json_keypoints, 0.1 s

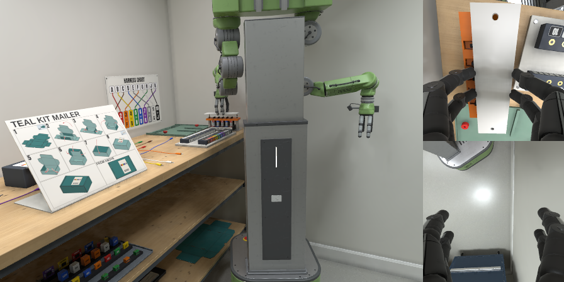R 39 -479 37, 0 0 -100, 89 -46 0, 126, tips 18 -74 147, 18 74 147, -18 74 147, -18 -74 147. L 423 247 121, 0 -1 -100, -94 33 0, 50, tips 18 33 146, 18 -33 146, -18 -33 146, -18 33 146. Base. Camera -1508 200 370, 97 6 -22, 5 -100 -5
{"right": {"points": [39.5, -479.3, 156.7, -25.3, -445.2, 36.8, 104.1, -513.0, 36.6], "thumb": [18.4, -73.8, 146.7], "index": [18.4, 73.7, 146.7], "middle": [-18.4, 73.7, 146.7], "ring": [-18.4, -73.7, 146.7]}, "left": {"points": [423.0, 248.0, 240.9, 389.9, 258.4, 120.8, 456.3, 235.4, 121.1], "thumb": [18.3, 33.0, 146.3], "index": [18.4, -33.3, 146.3], "middle": [-18.4, -33.2, 145.9], "ring": [-18.4, 33.1, 146.2]}, "base": [0.0, 0.0, 0.000]}

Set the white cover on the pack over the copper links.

{"right": {"points": [40.0, -479.2, 156.7, -24.9, -445.2, 36.8, 104.5, -513.0, 36.5]}, "left": {"points": [440.0, 242.8, 240.2, 414.1, 250.7, 120.0, 466.8, 232.4, 120.4], "thumb": [18.3, 17.3, 142.8], "index": [18.4, -9.7, 140.5], "middle": [-18.4, -10.6, 140.3], "ring": [-18.4, 10.4, 140.7]}, "base": [-0.1, 0.0, 0.000]}
